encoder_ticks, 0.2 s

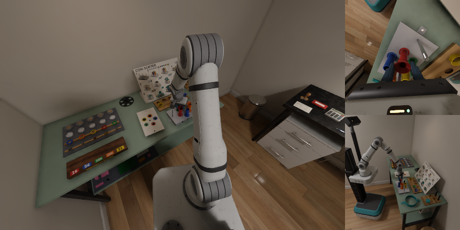R joints -5 33 113 -25 30 57, 579 -5 109, 14 -20 -97, 52 85 -10, 42. Torso joints 522. Base. Camera -1 139 748, 63 -9 -77, -14 -99 0
1995,2419,3331,1760,2386,2695,42,522,0,0,2048

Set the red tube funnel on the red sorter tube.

1995,2419,3331,1760,2385,2695,57,522,0,0,2048
